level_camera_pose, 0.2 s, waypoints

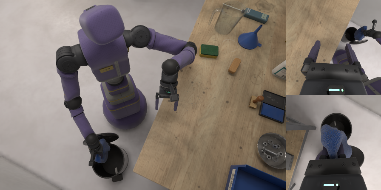R -275 1105 31, 8 88 -48, -99 0 -15, 16. L 92 703 217, -4 74 -67, -100 0 6, 68. Camera 1723, -1 93 36, 100 1 0
R431776258508588452401500485016 L523676304496574433400500506068

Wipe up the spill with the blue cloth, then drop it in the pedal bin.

R431781258507588452401500486009 L523681304
